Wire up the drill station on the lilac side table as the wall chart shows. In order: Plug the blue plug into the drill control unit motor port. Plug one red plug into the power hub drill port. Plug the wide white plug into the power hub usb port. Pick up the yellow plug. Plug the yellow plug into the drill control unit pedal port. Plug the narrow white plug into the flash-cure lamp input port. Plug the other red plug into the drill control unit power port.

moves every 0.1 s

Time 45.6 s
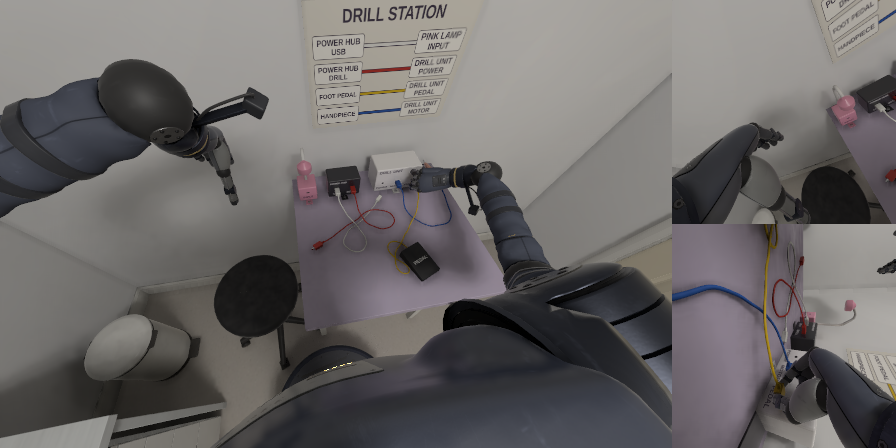C555 R573643392482568572403501475002t516536623i516561625m507545563r490543556l478541551e602610289 L450578329500600500537500407096t515512623i521394624m504394625r487393622l472396602e389546269

R499501513
R499501515t503535482l500500499
R498501517t503535481
R498502517
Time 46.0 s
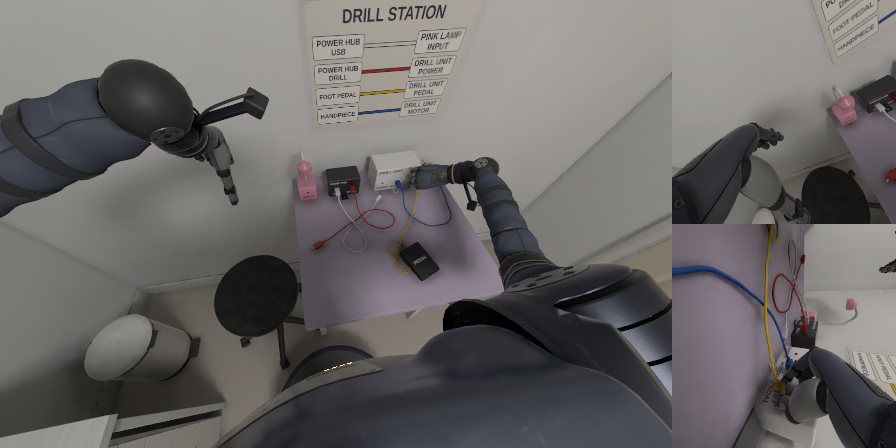C555 R573643396482567572404502474001t518537623i516562625m507545563r490543556l478541551e600608293 L450578330500600500537500407096t515512623i521394624m504394625r487393622l472396602e389546269

R499501512
R499501509
R499501506500502501500
R500501503500503502500
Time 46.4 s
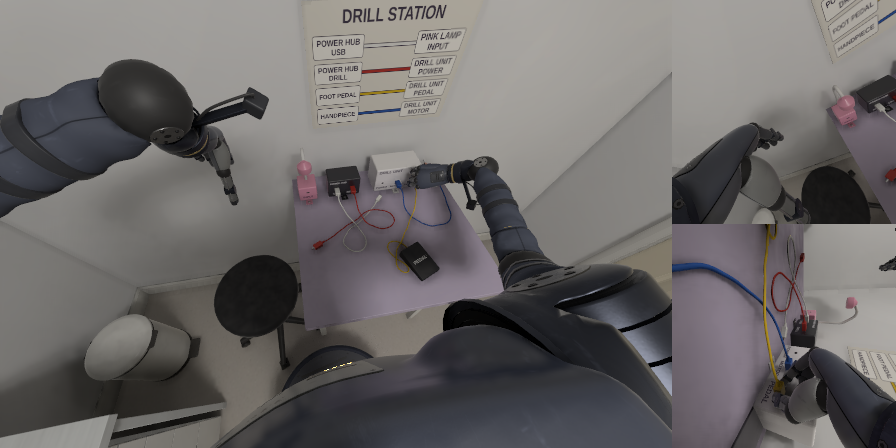C555 R573643396482568571403501475001t518537623i516562625m507545563r490543556l478541551e600608294 L450578330500600500537500407096t515512623i521394624m504394625r487393622l472396602e389546269

R500501500501503502500
R500501498501503501500
R500501498500502501500
hold
